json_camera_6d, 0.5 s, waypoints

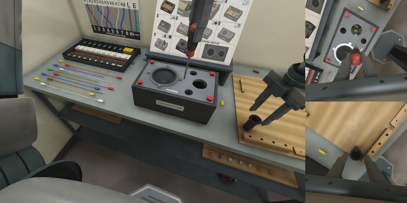R 396 50 502, 0 64 77, 17 76 -63, 54. L 127 -202 411, 0 65 76, 28 73 -62, 28. Base. Camera 1322, 0 -64 -77
{"right": {"position": [0.396, 0.050, 0.502], "rotation": [0.985, -0.129, 0.112, 0.171, 0.756, -0.632], "gripper": 0.054}, "left": {"position": [0.127, -0.202, 0.411], "rotation": [0.960, -0.213, 0.179, 0.278, 0.733, -0.621], "gripper": 0.028}, "base": [0.000, 0.000, 0.000]}

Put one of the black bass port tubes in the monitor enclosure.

{"right": {"position": [0.397, 0.067, 0.522], "rotation": [0.985, -0.129, 0.112, 0.171, 0.756, -0.632], "gripper": 0.054}, "left": {"position": [0.128, -0.202, 0.410], "rotation": [0.446, -0.688, 0.573, 0.895, 0.342, -0.287], "gripper": 0.018}, "base": [0.000, 0.000, 0.000]}
